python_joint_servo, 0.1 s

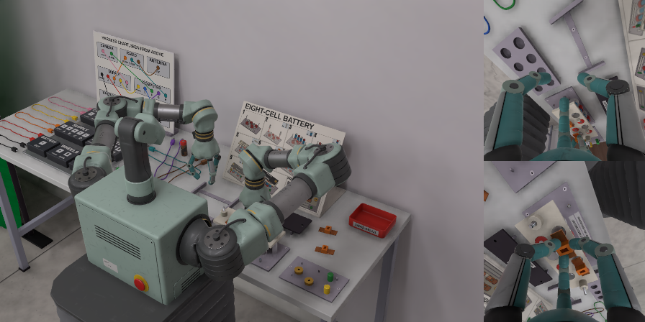R joints 104 16 -112 109 -105 83 123, 426 -39 107, -3 -3 -100, -50 86 -1, 19, tips 0 -15 146, 15 9 146, -18 9 146. L joints 97 41 -98 98 -118 103 24, 516 223 140, 0 0 -100, 100 0 0, 49, tips 0 32 147, 28 -16 146, -28 -16 146. Torso joints 344. Base. Camera -717 -860 1263, 67 51 -55, 59 -81 -3
right.servo_j([1.811, 0.286, -1.958, 1.896, -1.833, 1.454, 2.154])
right.gripper.move(0.019)
right.move_thumb(0.000, -0.015, 0.146)
right.move_index(0.015, 0.009, 0.146)
right.move_middle(-0.018, 0.009, 0.146)
left.servo_j([1.688, 0.723, -1.713, 1.713, -2.058, 1.803, 0.413])
left.gripper.move(0.049)
left.move_thumb(0.000, 0.032, 0.147)
left.move_index(0.028, -0.016, 0.146)
left.move_middle(-0.028, -0.016, 0.146)
torso.move(0.344)
base.move(0.000, 0.000, 0.000)

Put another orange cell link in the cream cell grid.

right.servo_j([1.800, 0.284, -1.965, 1.892, -1.839, 1.450, 2.155])
right.gripper.move(0.004)
right.move_thumb(0.000, -0.010, 0.143)
right.move_index(0.011, 0.006, 0.144)
right.move_middle(-0.013, 0.004, 0.144)
left.move_index(0.028, -0.016, 0.147)
left.move_middle(-0.028, -0.017, 0.147)
